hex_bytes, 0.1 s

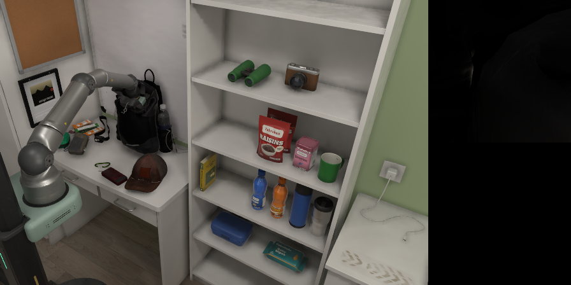R -397 957 1776, 7 97 23, 96 0 -29, 29. Base. Camera 1162, 1 54 84, 100 -3 0

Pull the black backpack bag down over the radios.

83380472E7F680D7F8BB5800800800
